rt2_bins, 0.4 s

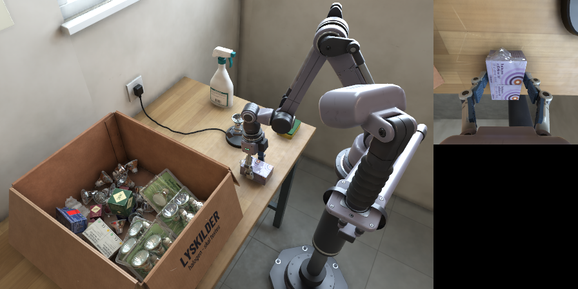R 316 81 774, -16 -1 -99, 1 -100 1, 72. Camera 18 780 1662, 38 -58 -72, -84 -55 0

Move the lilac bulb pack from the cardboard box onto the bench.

0 128 128 137 128 128 128 81
